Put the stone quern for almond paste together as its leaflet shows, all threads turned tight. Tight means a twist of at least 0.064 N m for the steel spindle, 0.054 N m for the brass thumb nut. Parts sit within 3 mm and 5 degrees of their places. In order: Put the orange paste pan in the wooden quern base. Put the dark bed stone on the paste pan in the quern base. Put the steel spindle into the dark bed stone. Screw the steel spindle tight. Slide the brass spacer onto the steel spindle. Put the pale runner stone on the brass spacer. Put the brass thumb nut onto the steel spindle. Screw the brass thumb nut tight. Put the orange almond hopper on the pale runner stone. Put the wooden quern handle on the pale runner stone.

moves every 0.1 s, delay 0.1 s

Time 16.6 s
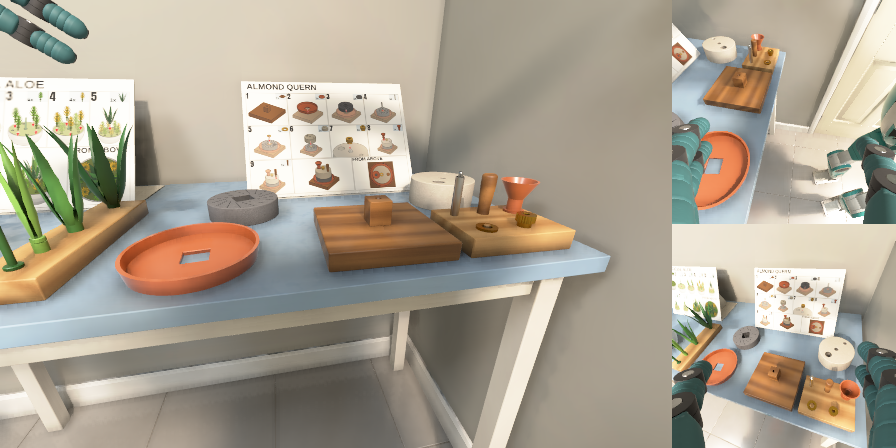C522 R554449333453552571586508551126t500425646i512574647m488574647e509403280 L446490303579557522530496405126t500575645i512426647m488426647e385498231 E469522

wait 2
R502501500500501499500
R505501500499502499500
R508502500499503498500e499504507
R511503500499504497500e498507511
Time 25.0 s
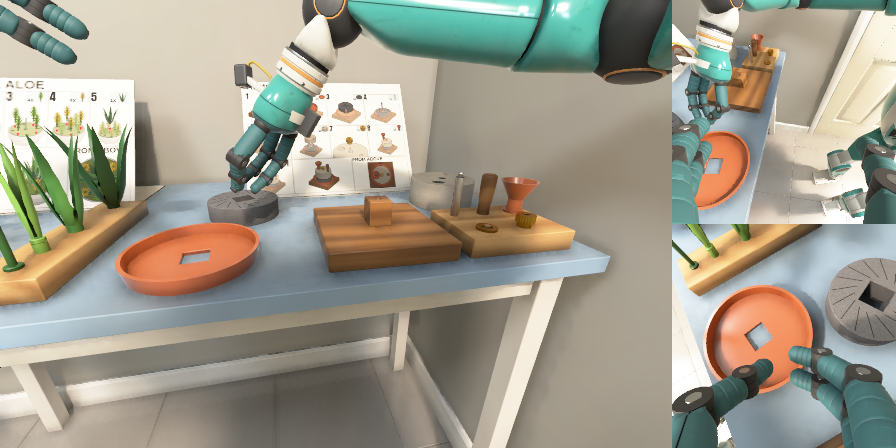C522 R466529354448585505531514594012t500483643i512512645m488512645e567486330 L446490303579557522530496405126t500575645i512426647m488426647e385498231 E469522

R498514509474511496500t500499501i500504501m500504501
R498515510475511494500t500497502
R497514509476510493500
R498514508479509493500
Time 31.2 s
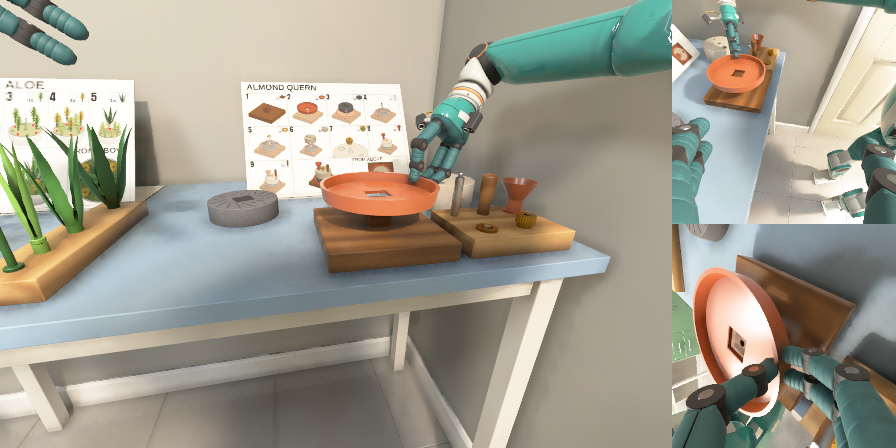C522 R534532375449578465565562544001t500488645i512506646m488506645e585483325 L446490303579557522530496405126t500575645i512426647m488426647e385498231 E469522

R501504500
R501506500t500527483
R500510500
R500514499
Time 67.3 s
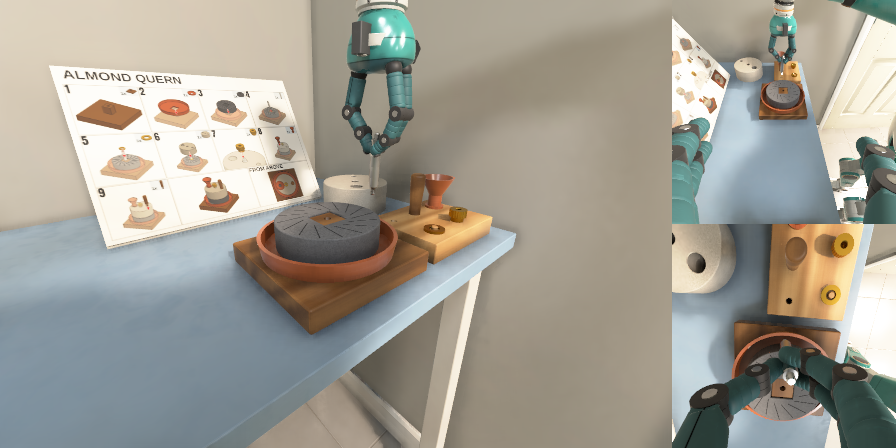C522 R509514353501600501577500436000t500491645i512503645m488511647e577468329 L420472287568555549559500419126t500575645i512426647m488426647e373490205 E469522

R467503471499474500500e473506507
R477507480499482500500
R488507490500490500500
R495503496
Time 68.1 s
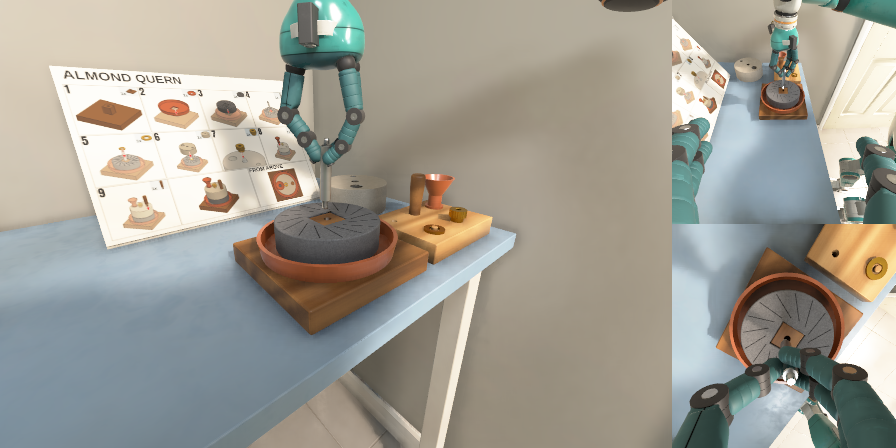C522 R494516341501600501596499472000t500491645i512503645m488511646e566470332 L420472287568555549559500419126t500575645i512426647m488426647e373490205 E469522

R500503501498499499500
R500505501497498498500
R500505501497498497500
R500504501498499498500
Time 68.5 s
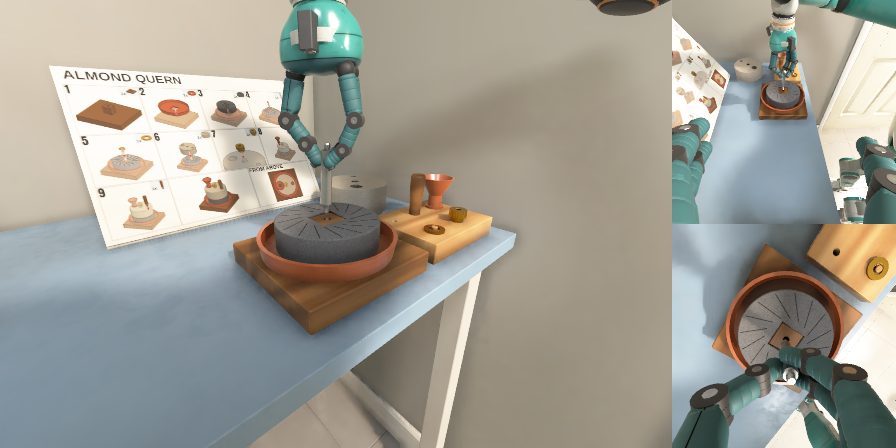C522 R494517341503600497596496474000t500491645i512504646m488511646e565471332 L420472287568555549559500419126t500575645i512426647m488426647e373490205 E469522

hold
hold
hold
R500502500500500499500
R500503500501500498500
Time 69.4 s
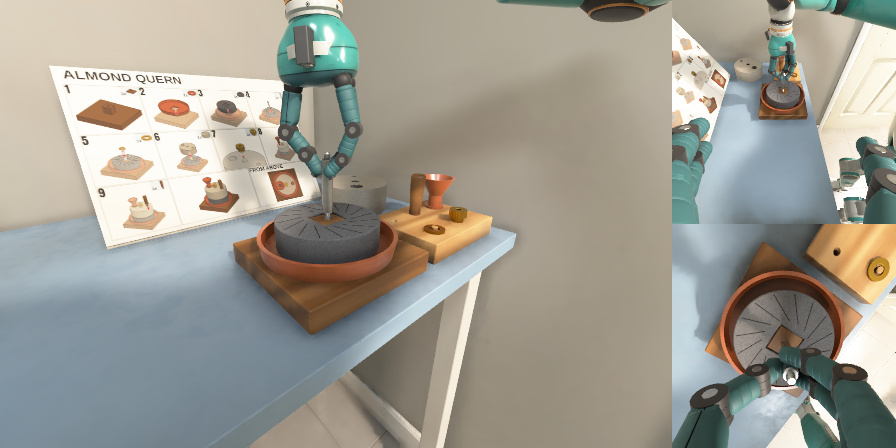C522 R494520341506600497596493474000t500491645i512504646m488511646e563472332 L420472287568555549559500419126t500575645i512426647m488426647e373490205 E469522

hold
hold
R501501501500515500500
R501501502500530500500
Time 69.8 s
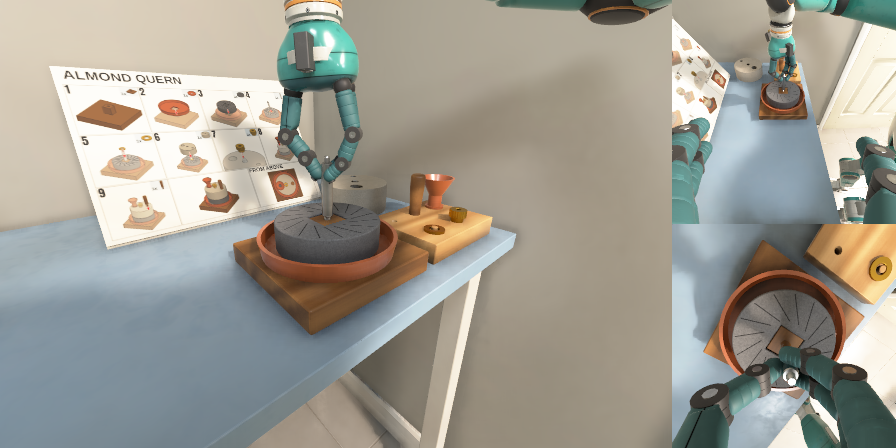C522 R494521341506600497596493472000t500491645i512504646m488511646e563473332 L420472287568555549559500419126t500575645i512426647m488426647e373490205 E469522

R502501502500543500500
R503501502500550500500
R503501502499554500500e508498499
R503501502499555500500i500500501m500487494
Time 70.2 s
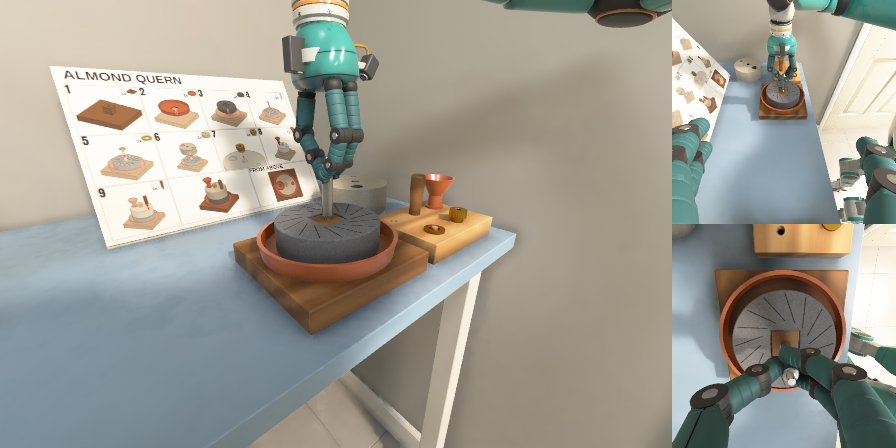C522 R495521342503600494558494419000t500492645i512504645m488511646e565473332 L420472287568555549559500419126t500575645i512426647m488426647e373490205 E469522

R504501502500554500500
R504501501500554500500
R504501500500555500500
R504501499500555500500e509496498
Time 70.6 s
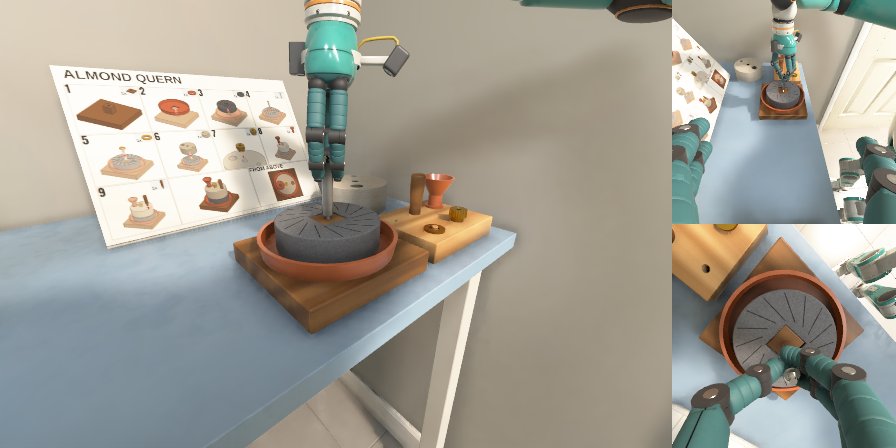C522 R496521342498600494492494401000t500492644i512504646m488512646e569473331 L420472287568555549559500419126t500575645i512426647m488426647e373490205 E469522

R503501499500555500500t500509496i500498499e508495498
R503501498499555500500
R503501498499555500500m500484493
R502501498500554500500
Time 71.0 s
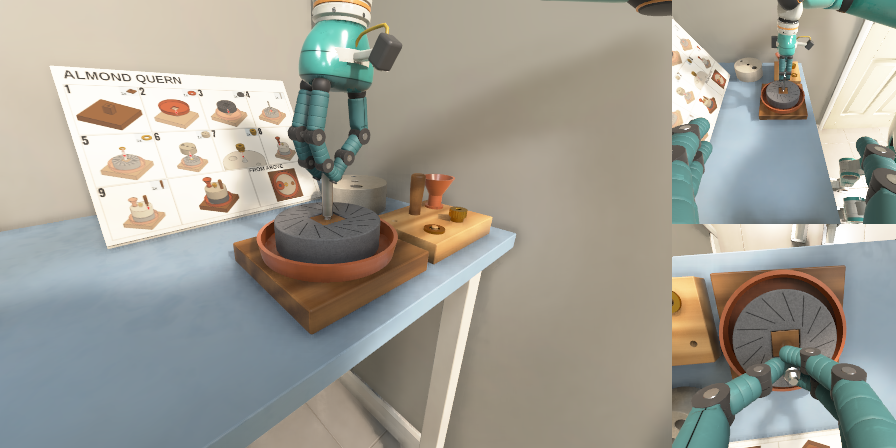C522 R497521341494600498416494447000t500493644i512504646m488512646e572472330 L420472287568555549559500419126t500575645i512426647m488426647e373490205 E469522

R501501498500554499500
R501501498500555500500
R500501498500555500500e499497500
R500501498499555500500
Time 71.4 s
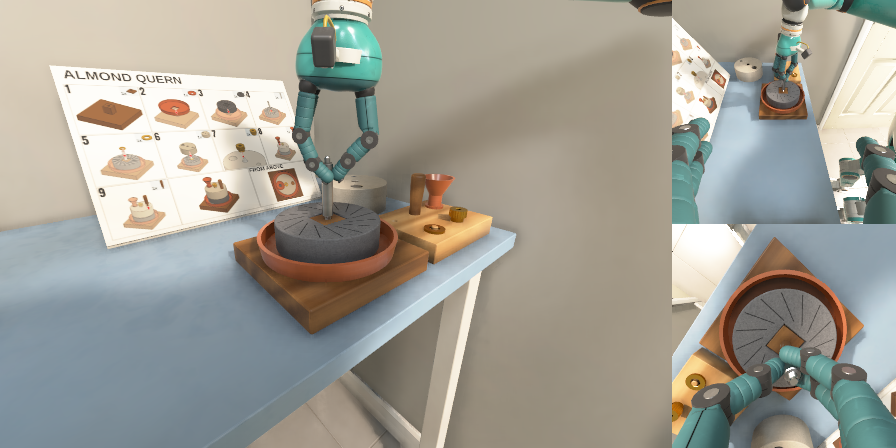C522 R497521340495600504403494524000t500493644i512504646m488512646e573472330 L420472287568555549559500419126t500575645i512426647m488426647e373490205 E469522

R499501499499555500500
R499501499500555499500t500508496i500499499m500483492
R499501499500555499500
R499501500500555500500
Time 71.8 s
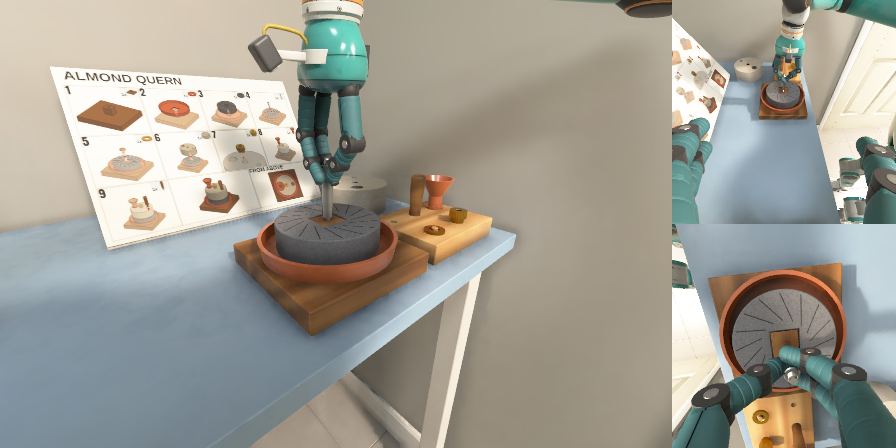C522 R496521339499600507451494587000t500493644i512504646m488512646e570472331 L420472287568555549559500419126t500575645i512426647m488426647e373491205 E469522

R499501501500554500500e491499502
R499501501500554500500
R499501501499555500500
R499501502499555500500
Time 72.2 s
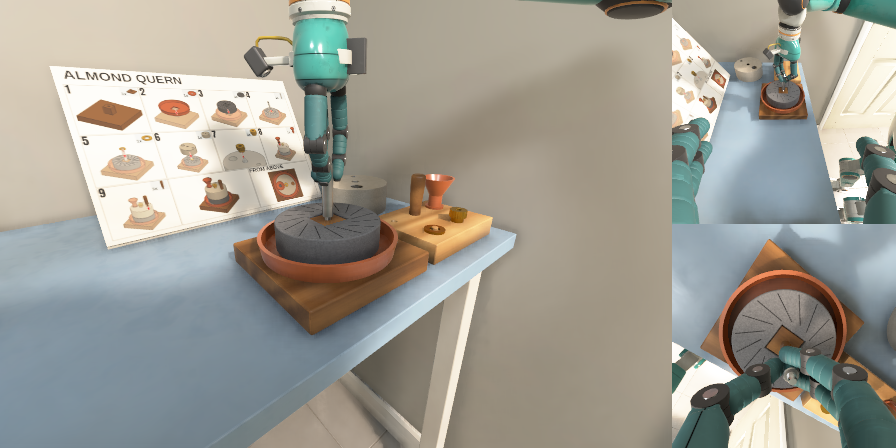C522 R494521339504600506529493595000t500492644i512504646m488511646e566472332 L420472287568555549559500419126t500575645i512426647m488426647e373491205 E469522

R499501502500555499500
R500501502500554499500i500501501
R500501502500547500500e499499500
R500501502500537500500
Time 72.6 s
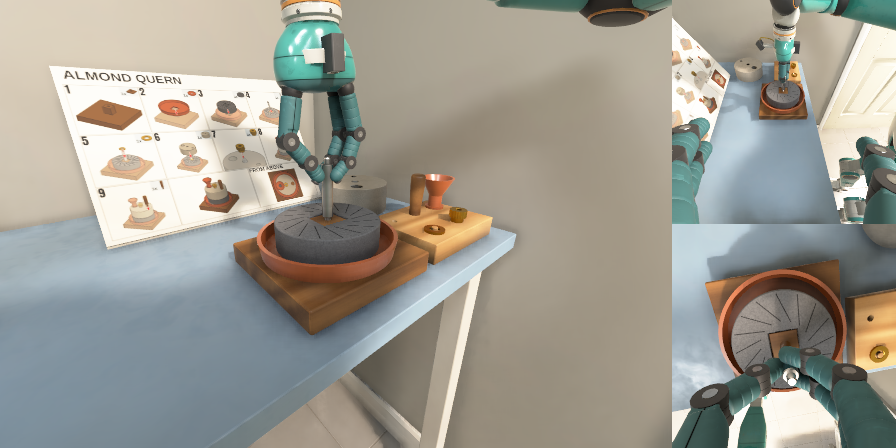C522 R494521340507600501589493546000t500492644i512504646m488511646e563473332 L420472287568555549559500419126t500575645i512426647m488426647e373491205 E469522

R501500501500521500500
Rt500510495m500486494
R501501500500501500500m500484493
hold
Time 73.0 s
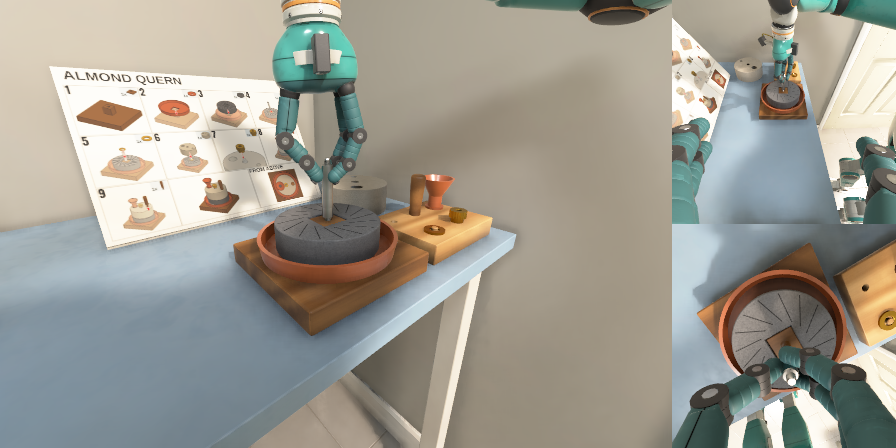C522 R494521340507600500598493521000t500492644i512504646m488511646e563473332 L420472287568555549559500419126t500575645i512426647m488426647e373491205 E469522

Rt500507497m500488495
Rt500503499i500501500m500496499
Rt500499500m500501500
Rt500498500i500503500m500502500
Rt500497500i500504501m500503500
Rt500496500i500506501m500504500
Rt500493500i500515501m500507500
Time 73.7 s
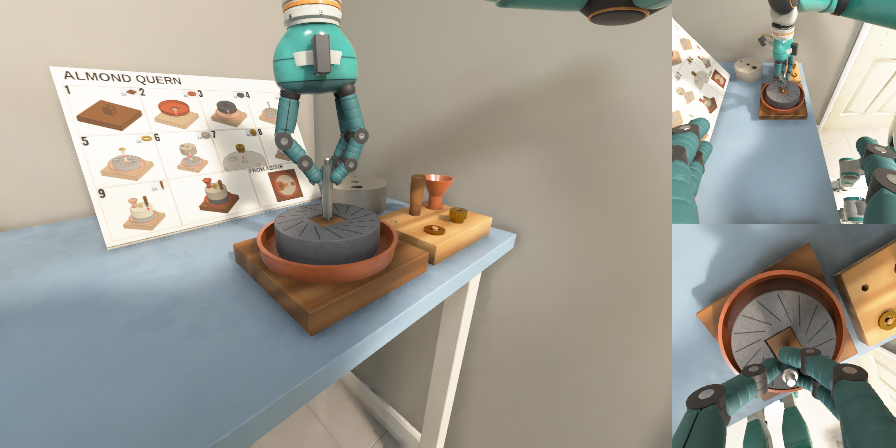C522 R494522340507600500598493521002t500489645i512503645m488513646e563473332 L420472287568555549559500419126t500575645i512426647m488426647e373491205 E469522

R500500499i500517501m500508500
Ri500516501m500504501
Rt500499501i500505501m500498501
R500500500500497500500i500499500
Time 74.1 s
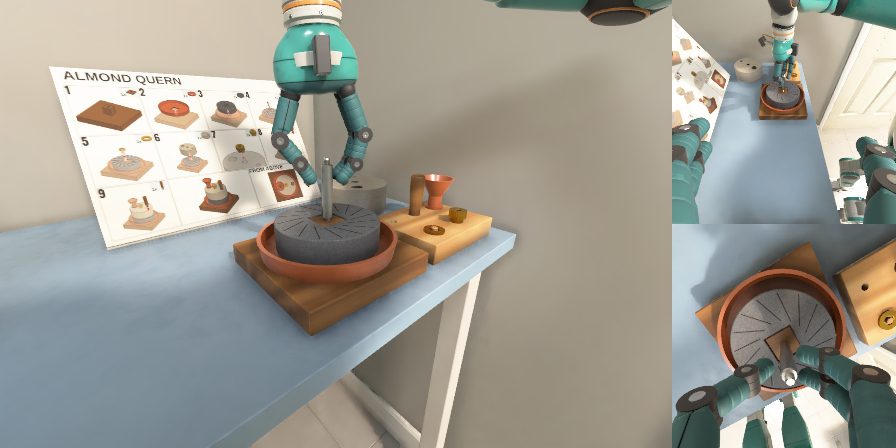C522 R494522340507600500598493521021t500482645i512521646m488521647e563473332 L420472287568555549559500419126t500575645i512426647m488426647e373491205 E469522

R502499500500485503500i500496500m500497500
R503497500499471506500
R503498500499459505500
R502500499500450502500
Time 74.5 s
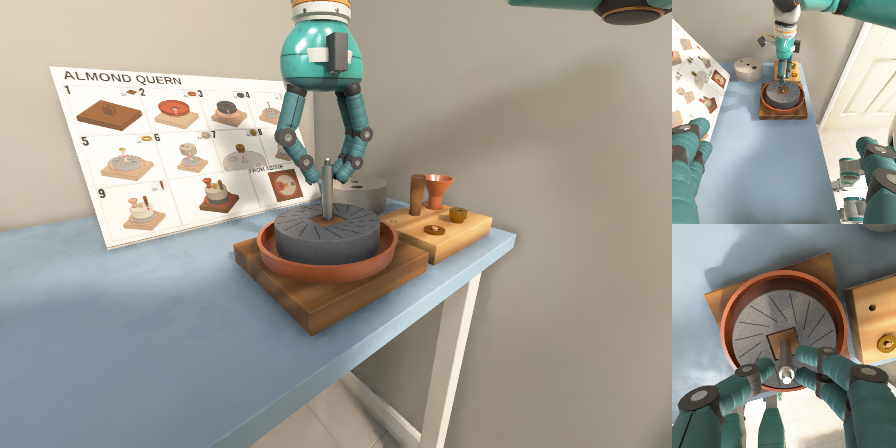C522 R495521340502600500587498549018t500482646i512518647m488517647e566473332 L420472287568555549559500419126t500575645i512426647m488426647e373491205 E469522

R501500499500446500500
R501500500500445500500e501497500
R501500500500445500500
R501500500500445500500
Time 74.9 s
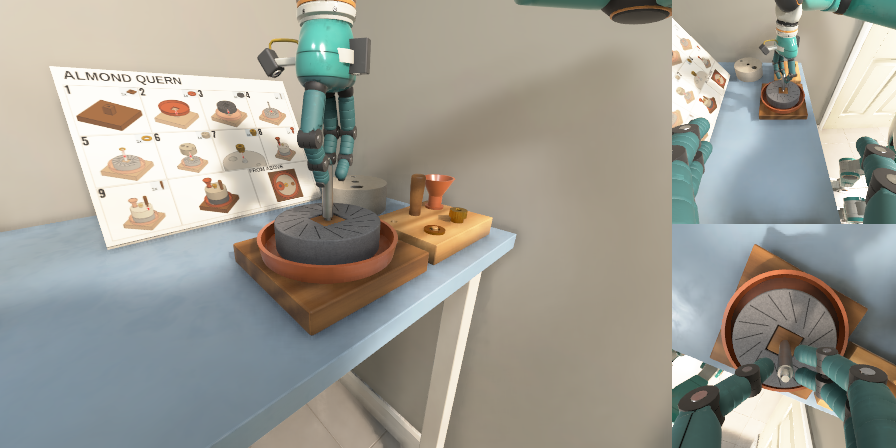C522 R495521340501600500526499597018t500482646i512517647m488517647e568473331 L420472287568555549559500419126t500575645i512426647m488426647e373491205 E469522

R501500500500445500500
R501500500500445500500
R501500500501445500500
R501500501501445500500e501497500
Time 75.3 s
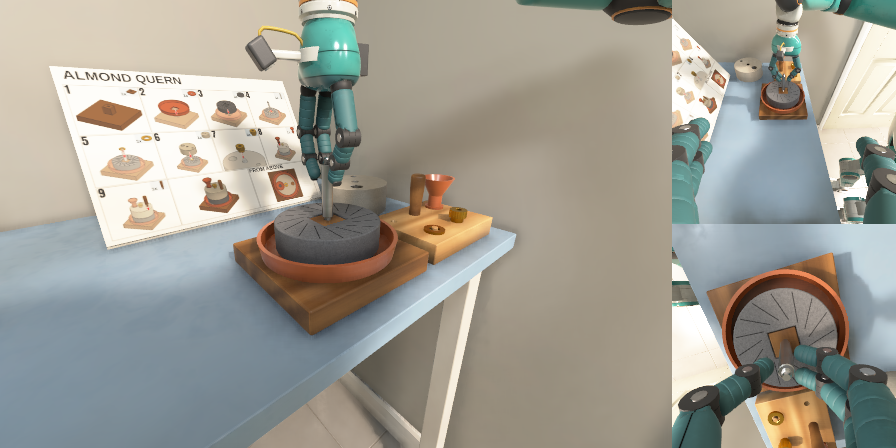C522 R496521340501600500447500585018t500482646i512517647m488517647e568473331 L420472287568555549559500419126t500575645i512426647m488426647e373491205 E469522

R501500501500445499500
R501500501500445499500
R500500501500445500500
R500500502500446500500
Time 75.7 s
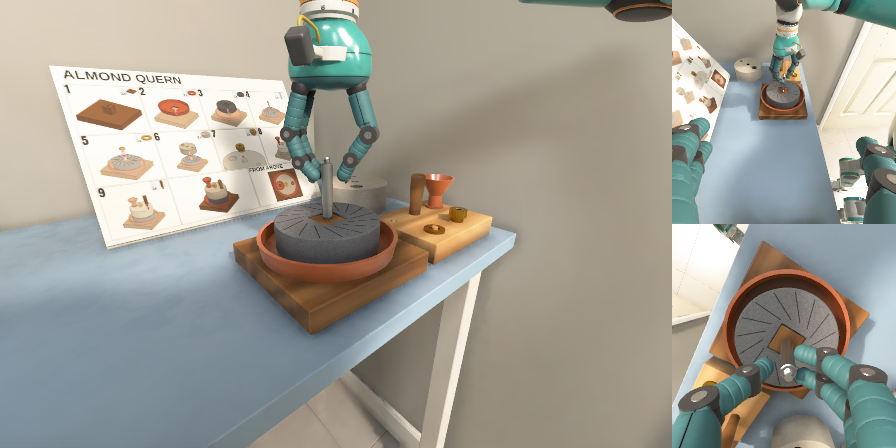C522 R496521340501600500404501529018t500482646i512517647m488517647e568472331 L420472287568555549559500419126t500575645i512426647m488426647e373490205 E469522

R500500501500446500500
R500500501500445500500e500498500
R499500501500445500500
R499500501500445500500
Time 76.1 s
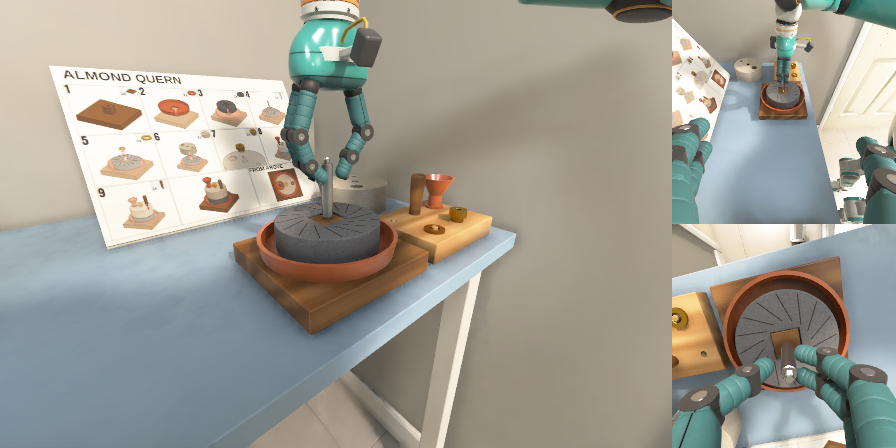C522 R496521341501600500419501442018t500482646i512517647m488517647e568473331 L420472287568555549559500419126t500575645i512426647m488426647e373490205 E469522

R499500501501445500500
R499500501501445500500
R499500500500445500500e499498500
R499500499500445500500
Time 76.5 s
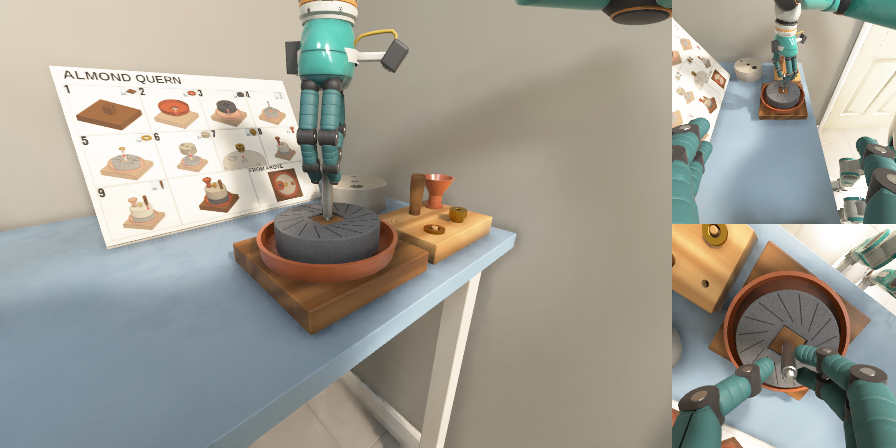C522 R495521341501600500487501401018t500482646i512517647m488517647e568473331 L420472287568555549559500419126t500575645i512426647m488426647e373490205 E469522

R499500500500445500500
R498501499500445500500
R498500499500445500500
R499500499501446500500
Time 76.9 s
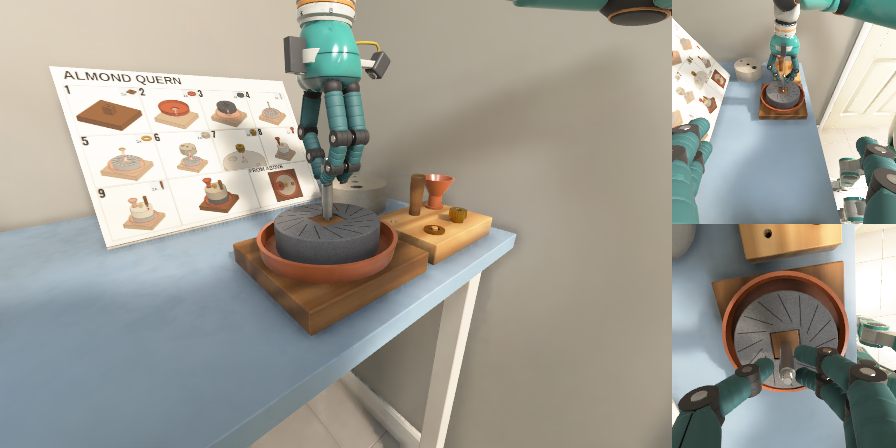C522 R495521341501600500563499422018t500482646i512517647m488517647e567473331 L420472287568555549559500419126t500575645i512426647m488426647e373491205 E469522

R499500500501453500500e500497500
R498500500500463500500t500505500i500496500m500495500
R498499500500479500500t500506500i500495500m500494500
Rt500506500i500495500
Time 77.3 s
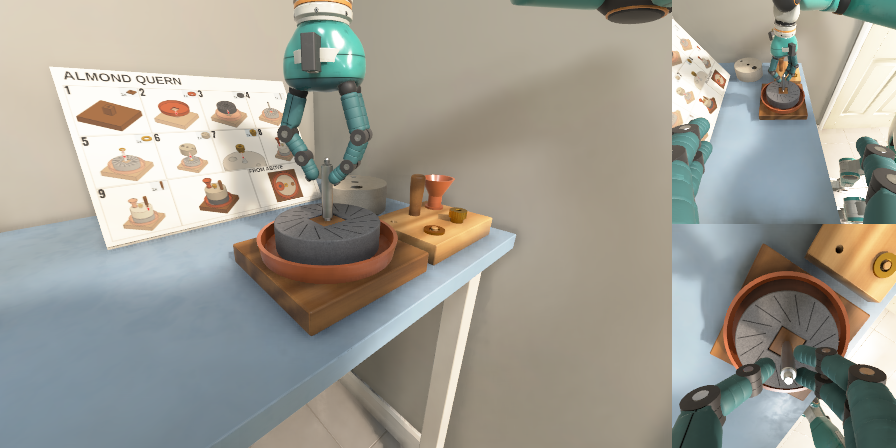C522 R494521341501600500597499474014t500485646i512516647m488515647e567473331 L420472287568555549559500419126t500575645i512426647m488426647e373491205 E469522

R500500500t500506500i500495500m500494500
Rt500506500i500495500m500499500
Rt500503500i500495500m500500499
Rt500503498i500498499m500496498
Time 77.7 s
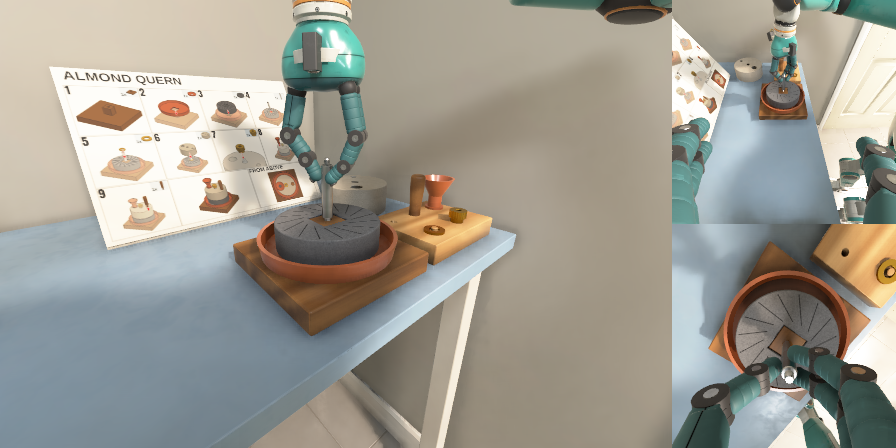C522 R494521341501600500597499477004t500490647i512511647m488513648e566473331 L420472287568555549559500419126t500575645i512426647m488426647e373491205 E469522

Rt500507496i500496498m500491497
R500500500500502500500t500510495i500494497m500489496
R500500501500514500500m500490497
R501500501500529500500
R501500502500542500500i500496498
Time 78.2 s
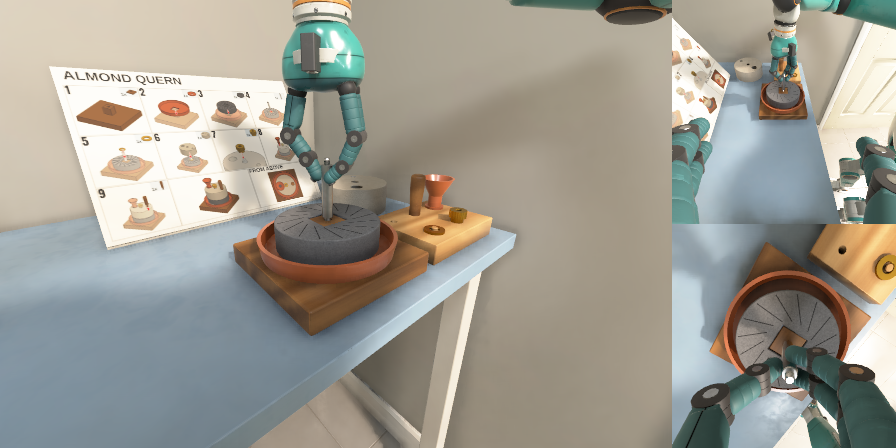C522 R494521341501600500595499468002t500491645i512509646m488511647e566473331 L420472287568555549559500419126t500575645i512426647m488426647e373491205 E469522

R502500502500551500500
R502500502500554500500i500496498m500490496
R502500502500555500500t500511495i500495498m500489496e503497500
R502500501500555500500t500512494i500494497m500488495
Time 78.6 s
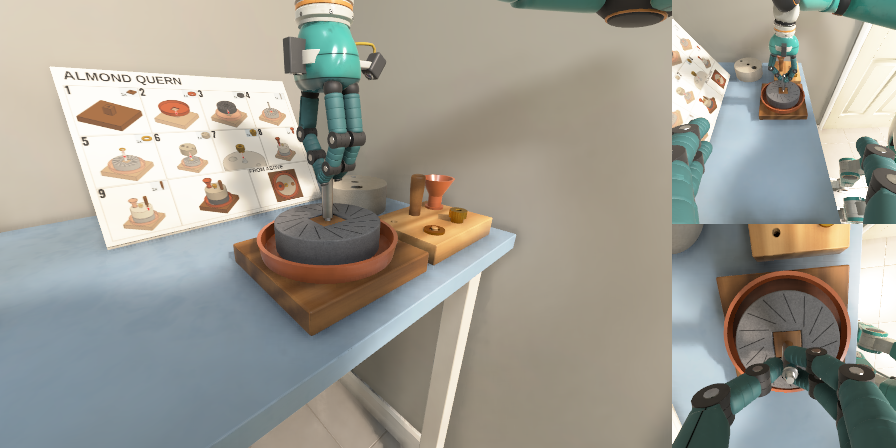C522 R495521341501600500552500414001t500491645i512508646m488511647e567474331 L420472287568555549559500419126t500575645i512426647m488426647e373491205 E469522

R503500501500555500500t500512494m500487495
R503500501500555500500
R503500500500555500500i500494498
R502500500500555500500
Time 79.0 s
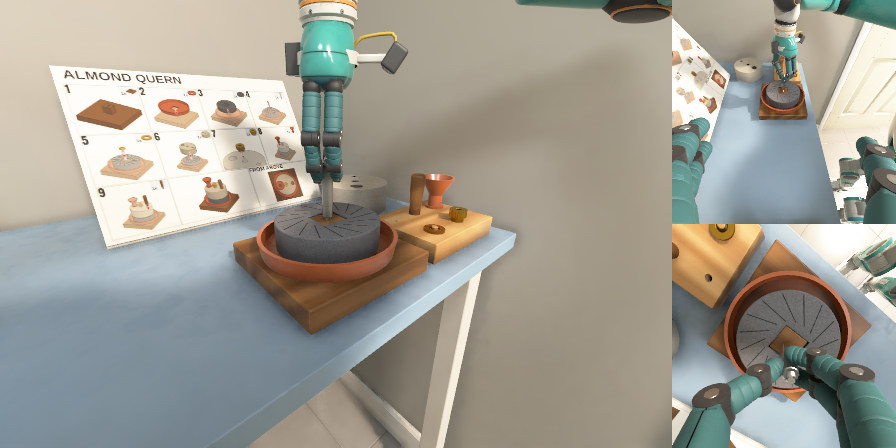C522 R496521342501600500473501404001t500492645i512508645m488512647e568473331 L420472287568555549559500419126t500575645i512426647m488426647e373490205 E469522

R502500500500555500500e504497499
R502500499500555500500
R502500499500556500500
R501500499500556500500
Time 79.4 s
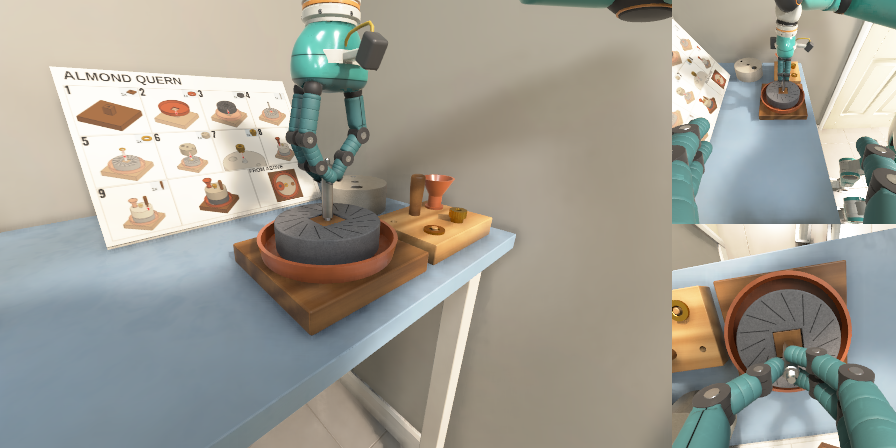C522 R496521341501600501411501454000t500492645i512508646m488512647e569473331 L420472287568555549559500419126t500575645i512426647m488426647e373491205 E469522

R501500499500555500500
R500500499500555500500
R500500499500555500500e500498500
R500500500500555500500
